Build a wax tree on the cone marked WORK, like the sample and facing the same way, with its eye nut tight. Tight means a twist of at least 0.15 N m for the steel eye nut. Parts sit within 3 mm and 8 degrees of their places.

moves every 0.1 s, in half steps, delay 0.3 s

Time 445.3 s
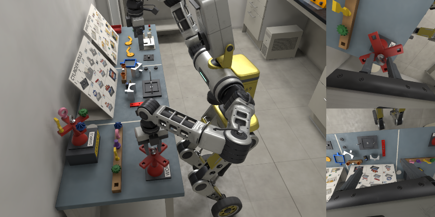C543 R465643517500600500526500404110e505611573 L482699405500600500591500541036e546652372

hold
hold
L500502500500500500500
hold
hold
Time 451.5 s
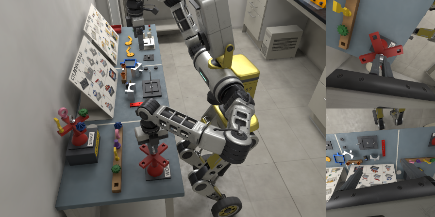C543 R465643517500600500527500404110e505611573 L482699405500600500595500532008e546653372

L500500500500494500500
L500500500500490500500
L500500500500492500500
L500500500500496500513
hold
hold
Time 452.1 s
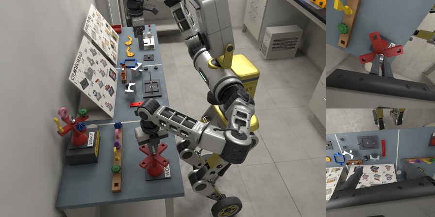C543 R465643517500600500527500404110e505611573 L482699405500600500593500536008e546653372

hold
hold
L500486500
L500468500
L496440501
L492422499500500500533e492466515
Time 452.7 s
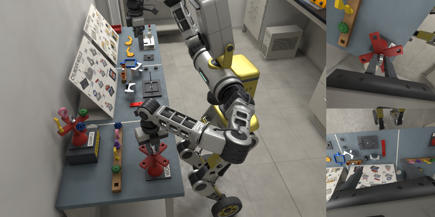C543 R465643517500600500527500404110e505611573 L482699405500600500593500537021e546653372

L473440498500504500500
L453478497500510500500
L428526495500514500500
L414562493498518500500
L410580491498520500500
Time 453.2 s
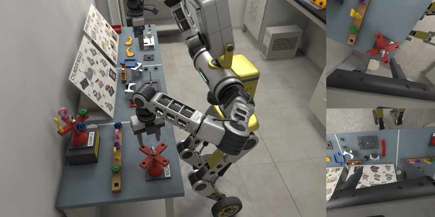C543 R465643517500600500527500404110e505612573 L478684404499600501594500535054e543647375

L410584493500518500500
L414582493500518500500
L420576494498516502500
L439560495498512502500
L459540496498508502500
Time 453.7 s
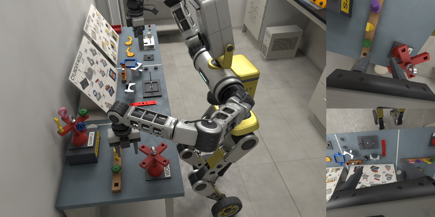C543 R465643517500600500527500404110e505611573 L455701402501600501598499519054e526651382

L475522498500506502500
L488512498
L494506499
hold
hold
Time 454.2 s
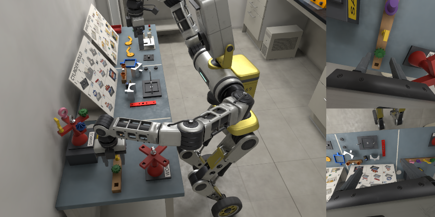C543 R465643517500600500527500404110e505611573 L443713401500600500599500510054e514658390

L500502500
hold
hold
hold
L500514500e498500500
L500528500498500498500e496504503
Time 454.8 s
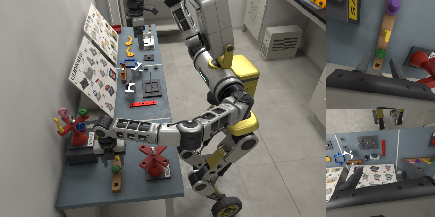C543 R465643517500600500527500404110e505611573 L442713401500600500599500510054e514659390

L500538500
L500540500
L500530500
L500516500
L500506500
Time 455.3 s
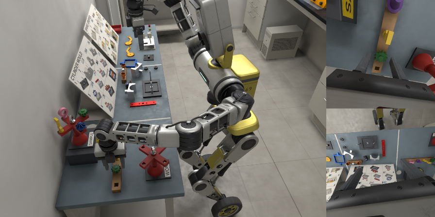C543 R465643517500600500527500404110e505611573 L442720401500600499599500510054e513660390

L500502500500500500460
L500500500500500500460
L500500500500500500460
L500500500500500500490
L500498500500500500490
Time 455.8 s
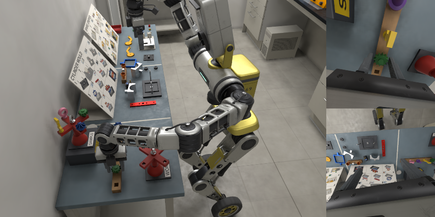C543 R465643517500600500527500404110e505611573 L442723401500600499599500510038e513662390

L500484500500500500490
L502464502
L517440506500506500500
L538422510500512500500
L561414515502526500500
L576414521502540500500
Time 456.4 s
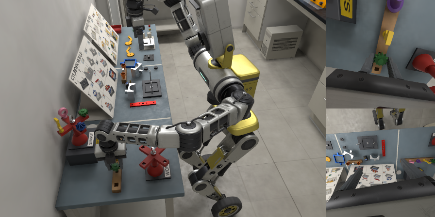C543 R465643517500600500527500404110e505611573 L443718401500600499600500510038e513661390

L584414524500544498500
L589416527500542498500e559464473
L591418527502542498500e557466477
L591418525502542498500
L586426523500542498500
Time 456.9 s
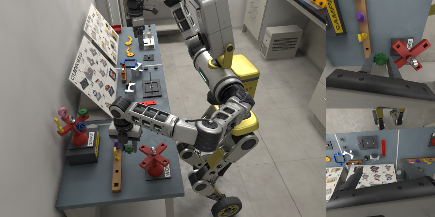C543 R465643517500600500527500404110e505611573 L461695407499600499598500480038e526651382

L583442524500542498500
L570482520500536498500
L553524514502528498500
L534564509502516498500
L519580505e518528483
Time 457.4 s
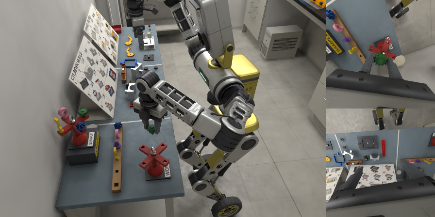C543 R465643517500600500527500404110e505611573 L484677413499600499584500445038e540645377

L510568502
L504542501500502500500
L500524500
L500512500
L500504500
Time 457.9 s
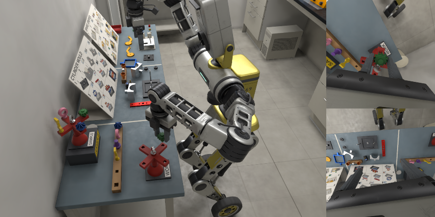C543 R465643517500600500527500404110e505611573 L490692415500600500578500437038e546651372

L500502500
hold
hold
hold
L500500500
hold
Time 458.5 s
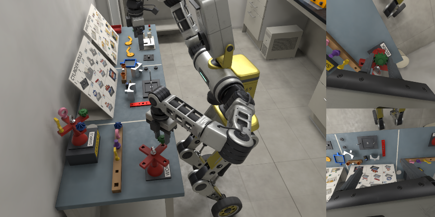C543 R465643517500600500527500404110e505611573 L490695415500600500577500436038e546653372

hold
L500506500
L500512500502498500500
L500518500
L500522502
L500520502
L500514500
L500508500
hold
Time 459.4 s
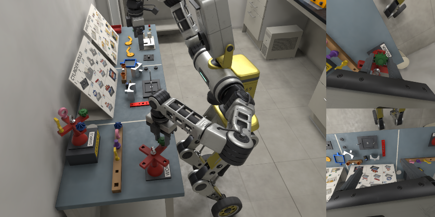C543 R465643517500600500527500404110e505611573 L490698416500600500578500437038e546654371

hold
L500500500500500500511
hold
hold
hold
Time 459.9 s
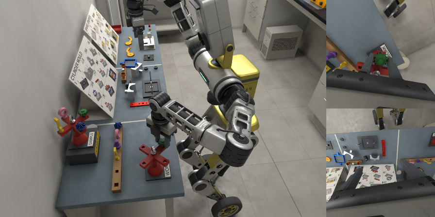C543 R465643517500600500527500404110e505611573 L490700416500600500578500437038e546655371

L500498500
L500484500
L500466500
L496440503
L489424510500498500504
L468440529500488500500e462458530
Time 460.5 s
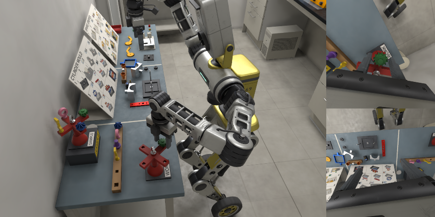C543 R465643517500600500527500404110e505611573 L490699416500600500578500437049e546654371

L445472549500476500500e440460542
L427510564500468500500e423472550
L420536571500466500500
L418548573500466500500
L418550575500466500500
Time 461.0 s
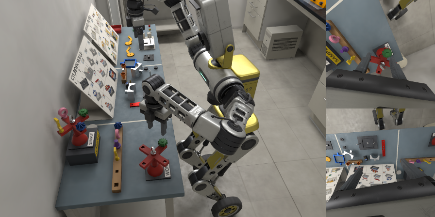C543 R465643517500600500527500404110e505611573 L484685421500600500583500444053e538646377

L418552575500464502500
L416552573500464502500
L416550573500466502500
L418550571500466502500e437520591
L425548566500468502500
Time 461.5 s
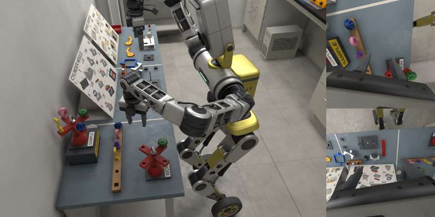C543 R465643517500600500527500404110e505611573 L462696441501600500596499474053e516646393

L432542559500472502500
L450530544500480502500
L468520527500488502500
L484512513500492502500
L491506505
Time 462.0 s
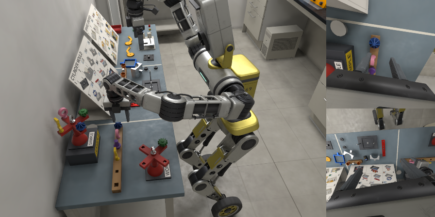C543 R465643517500600500527500404110e505611573 L441709458501600500600499503053e500652417

L494502503
hold
hold
hold
hold
